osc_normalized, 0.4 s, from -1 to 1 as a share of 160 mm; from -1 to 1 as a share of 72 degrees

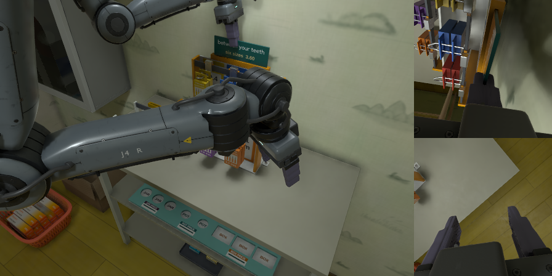R 367 -270 323, 34 0 -94, -1 -100 0, 68. L 545 211 382, 13 -21 -97, 86 51 0, 2. Base. Camera 48 -568 753, 34 68 -65, 89 -46 -1

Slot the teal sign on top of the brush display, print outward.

[0.000, 0.000, 0.000, 0.000, 0.000, 0.000, -0.45, 0.001, 0.001, -0.042, 0.000, 0.000, 0.000, 1.00, 0.000, 0.000, 0.000]
